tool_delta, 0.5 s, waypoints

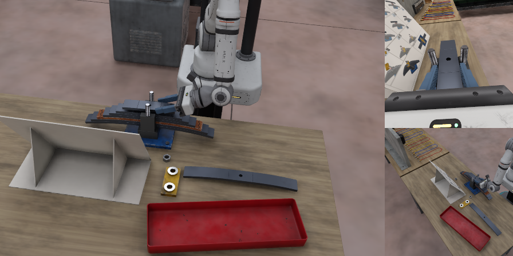R -59 922 1129, -92 37 10, 11 1 99, 45. Base. Camera 1059, 4 67 74, 100 -6 0

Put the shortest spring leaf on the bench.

R578496450500502500490 B500500500
